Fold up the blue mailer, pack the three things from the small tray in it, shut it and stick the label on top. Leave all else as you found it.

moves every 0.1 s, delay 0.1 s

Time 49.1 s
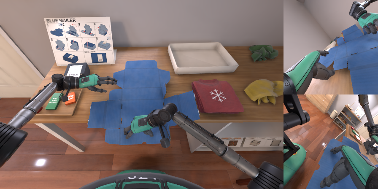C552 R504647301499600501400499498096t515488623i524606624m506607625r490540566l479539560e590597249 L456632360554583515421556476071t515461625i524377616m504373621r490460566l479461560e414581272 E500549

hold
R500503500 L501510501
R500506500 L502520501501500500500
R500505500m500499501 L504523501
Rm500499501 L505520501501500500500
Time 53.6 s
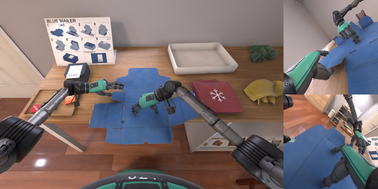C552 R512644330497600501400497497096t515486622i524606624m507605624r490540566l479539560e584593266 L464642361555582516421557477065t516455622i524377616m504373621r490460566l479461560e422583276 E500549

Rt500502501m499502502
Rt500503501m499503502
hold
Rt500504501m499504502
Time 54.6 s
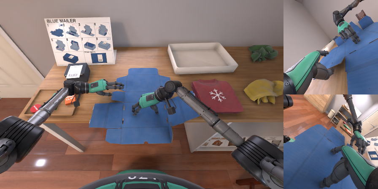C552 R512643331497600502400497497096t515487622i524606624m507606626r490540566l479539560e584593266 L465642361555582516421557477065t515455622i524377616m504373621r490460566l479461560e422583276 E500549

L515498500498503506500e495500497
L517493500498503506500e495499498
Rt499504501 L515489501498503505500e494497499
L513486502499503504500
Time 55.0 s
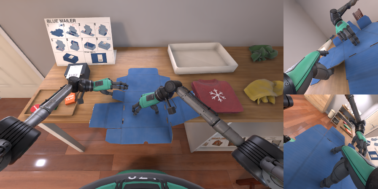C552 R512644331497600502400497497096t516488622i524606624m507606626r490540566l479539560e584593266 L471639360548587512416549479065t515455622i524377616m504373621r490460566l479461560e419582275 E500549

Rt499505501m497504501 L513487502499503504500t500498499
L515488503499503503500
Rm497505500 L516490503499503503500
L518493503499503503500
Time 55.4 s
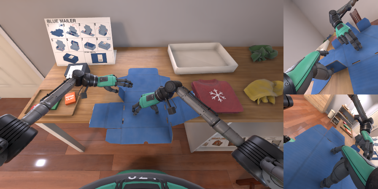C552 R512643331497600502400497497096t515487622i524606624m506606626r490540566l479539560e584593266 L477634360543590509412544483065t515455622i524377616m504373621r490460566l479461560e419581277 E500549

L519497503499503504500
L520501502499503504500
L519504502499502503500
L518508503499502503500
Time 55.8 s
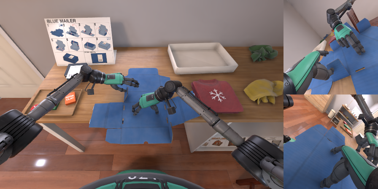C552 R512643331497600502400497497096t515488622i524606624m506607625r490540566l479539560e584593266 L486633360539592507409539486065t515455622i524377616m504373621r490460566l479461560e422580280 E500549

L516511502499503503500
L514514502499503503500
L511517503500502503500
L508519502500502503500
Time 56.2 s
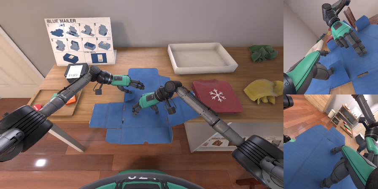C552 R512643331497600502400497497096t515488622i524606624m506606625r490540566l479539560e584593267 L492639360534594504407535489064t515454621i524377616m504373621r490460566l479461560e429580283 E500549

L505518502499502502500
L502512502
L500509501500500501500
L501508501
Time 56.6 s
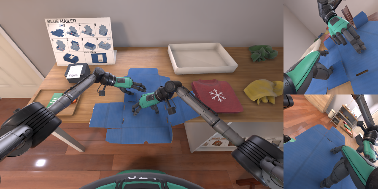C552 R513644331497600502400497497096t515487622i524606624m506606625r490540566l479539560e584593267 L493642361533594504406533491060t516450619i524377616m504373621r490460566l479461560e433579285 E500549

L501503501
L499487501499502499500
R500517499 L495469501499503497500e481493499
L491457502500503496500e475490498
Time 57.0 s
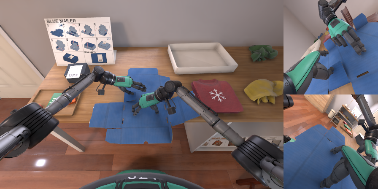C552 R512643330497600502400497497096t515487622i524606624m506606625r490540566l479539560e584593266 L492635360534594503406534493063t515453621i524377616m504373621r490460566l479461560e428578284 E500549

L486459497500503496500t505502501e475492495
R500516499t500505501m498505501 L472470487500503495500t509502501e468497485
L458483476499503494500t509502500
L451494468499502493500
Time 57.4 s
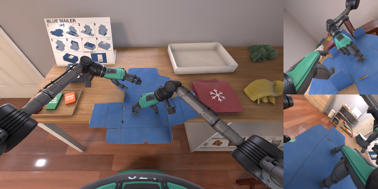C552 R512643330497600502400497497096t515488622i524606624m506606625r490540566l479539560e584593266 L481621354540592502408540497065t523455622i524377616m504373621r490460566l479461560e414576277 E500549

L452499462499502493500
L459506454499502493500t501500500
L468511448499502493500e465497452
L476515443499501494500
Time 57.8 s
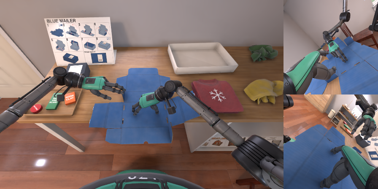C552 R512643331497600502400497497096t515487622i524606624m506606625r490540566l479539560e584593266 L465622334549587502413549499065t525455621i524377616m504373621r490460566l479461560e399577259 E500549

Rm498505500 L481517441499501495500
Rt500506501 L484519440499501495500
L485521445499500495500
L489528459499500496500
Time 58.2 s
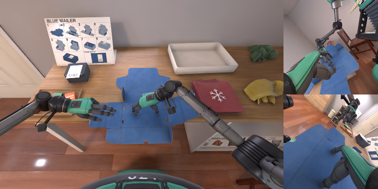C552 R512643331497600502400497497096t515488622i524606624m506607625r490540566l479539560e584593267 L458629309555583502417555499065t525455621i524377616m504373621r490460566l479461560e388572238 E500549

L493534475499501497500e502505488
Rm498504501 L496537488
L499536496
L505530500
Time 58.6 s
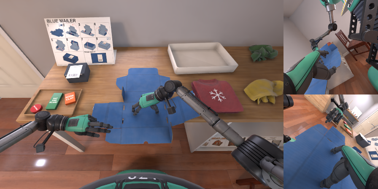C552 R512643330497600502400497497096t515488622i524606624m506607625r490540566l479539560e584593266 L456644301558582501418558499065t525455621i524377616m504373621r490460566l479461560e391576235 E500549

Rm498504501 L510523501
L517513501
L522503502
L522497502500500501500
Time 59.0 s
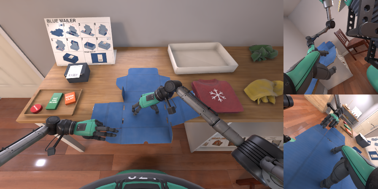C552 R512643331497600502400497497096t515487622i524606624m506607625r490540566l479539560e584593267 L463650301557582501418557500065t525455621i524377616m504373621r490460566l479461560e396582236 E500549

Rm498504501 L520494502500499502500
L514488501500499503500e493492501
L509483501500500504500t497499500
Rt499506502 L507481502500500505500t496499500
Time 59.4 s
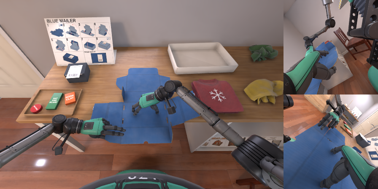C552 R512643331497600502400497497096t515487622i524606624m506607625r490540566l479539560e584593267 L470645301553585501415553499066t525456621i524377616m504373621r490460566l479461560e393579237 E500549

L508481502500500505500
L508482502500500504500
L510484502499500503500
Rt499506501 L513485503499500503500
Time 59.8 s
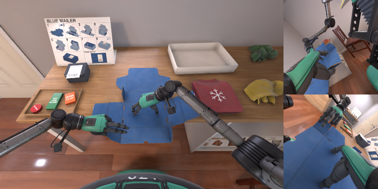C552 R512643331497600502400497497096t515487622i524606624m506606625r490540566l479539560e584593266 L474637300547588501412547499067t521457622i524377616m504373621r490460566l479461560e390574237 E500549

Rt499505501 L515487503500500504500
L518491502500500504500
L519495502500500503500
L520499502499500503500
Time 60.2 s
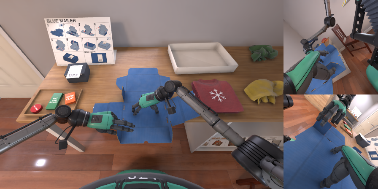C552 R512643331497600502400497497096t515487622i524606624m506606625r490540566l479539560e584593266 L481633301542591501409542499067t521457622i524377616m504373621r490460566l479461560e390574240 E500549

L519502502499500503500
L519505503500500503500
L518509502500500503500e508507510
L516513502500500503500
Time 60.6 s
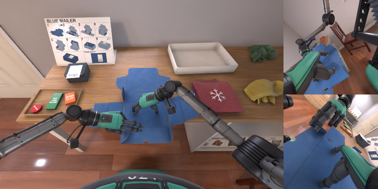C552 R512643331497600502400497497096t515487622i524606624m506606625r490540566l479539560e584593266 L489635301537593501407537499066t521456622i524377616m504373621r490460566l479461560e394578245 E500549

Rm497505501 L512515502500500504500
L509518502500500503500
L507517502500500502500
L503511502
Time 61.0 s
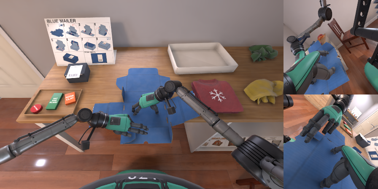C552 R512643331497600502400497497096t515487622i524606624m506606625r490540566l479539560e584593267 L494642301533594501406533500065t521455621i524377616m504373621r490460566l479461560e398582247 E500549

hold
hold
Rm498506501
hold
hold
hold
Rm498506500
Rt500505501
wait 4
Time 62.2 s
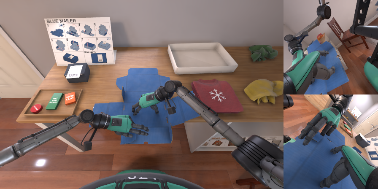C552 R512643331497600502400497497096t515488622i524606624m506607625r490540566l479539560e584593267 L494642301533594501406533500064t521454621i524377616m504373621r490460566l479461560e398582247 E500549

hold
hold
hold
hold
hold
Rm498505500
hold
hold
hold
hold
hold
Rm497505500
hold
hold
hold
hold
Rm498505501
hold
hold
hold
hold
hold
hold
Rm498505501
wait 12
Rm498505501
hold
L499498502500499501500t494524504i500525510m502524505
Rm498506501 L496486502502498501500t494525504i500531510m502530505
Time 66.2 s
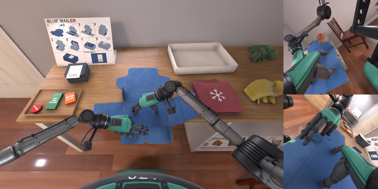C552 R512643331497600502400497497096t515487622i524606624m506606625r490540566l479539560e584593267 L494642301533595501405533499063t521454621i524377616m504374621r490460566l479461560e398582247 E500549

L493474502503497500500i500530507m502528503
L492470501504497500500i500517501
L491469501505497502500i500512500m500510500
L490470500506498504500t499501499i500513500m500512500
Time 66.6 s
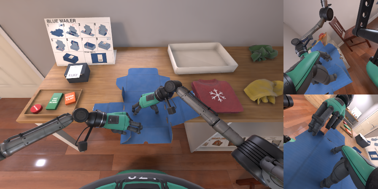C552 R512643331497600502400497497096t515488622i524606624m506606626r490540566l479539560e584593266 L491631301531595508405531497055t516478625i524412625m506405625r490460566l479461560e391574245 E500549

L488474499508498508500i500513500m500512500
L486484495510499514500i500510500m500512500
L484495493512500518500i500505500m500512500
L486505494514500517500t500498500i500501500m500501500
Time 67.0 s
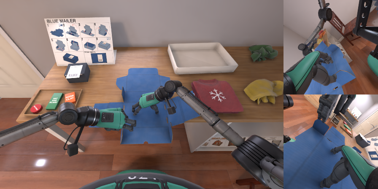C552 R512643331497600502400497497096t515488622i524606624m506606626r490540566l479539560e584593266 L485622299515596522401516498041t515478624i524426625m506420625r490460566l479461560e386565243 E500549

L489513495514500513500t500503500m501500500
L494518498513500507500t500501500i500501500m500504500
L497522500512500503500t501492499i500505500m500508499r500499499l500499499
L499523501511500501500t500501500i500500501m500501500r500499500
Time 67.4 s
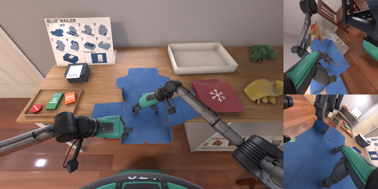C552 R512643331497600502400497497096t515488622i524606624m506606626r490540566l479539560e584593267 L481628298499591541400500499039t515480624i524427625m506424625r490460566l479461560e385566239 E500549

L499521500509500500500t500501500i501500500m500501500l500499500
Rm498506500 L499512501t500504501i500498500r500500501l500500501
L499504502m500502500
L499501503500501500500
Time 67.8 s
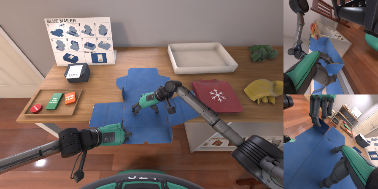C552 R512643331497600502400497497096t515488622i524606624m506606626r490540566l479539560e584593267 L481634298499587550400500498037t515479624i524427625m506427625r490459566l479460560e386569236 E500549

L499501502
L499501502500500500500
hold
hold
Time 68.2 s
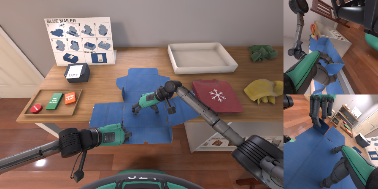C552 R512643331497600502400497497096t515488622i524606624m506606625r490540566l479539560e584593266 L481634298499586550400500499037t515479625i524427625m506427625r490460566l479461560e386569236 E500549

hold
Rm497506500
L498501503
L498501504
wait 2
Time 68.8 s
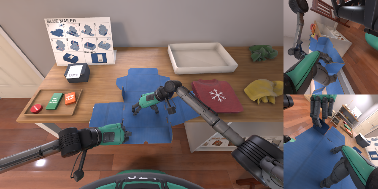C552 R512643331497600502400497497096t515488622i524606624m506607625r490540566l479539560e584593267 L481634298499586550400500499037t515479625i524427625m506427625r490460566l479461560e386568236 E500549

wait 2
Lt500496500i500503500m500503500
Lt500494500i500505500m500505500
Li500505500
Lt500495500i500505500m500505500
Lt500495500i500505500m500505500
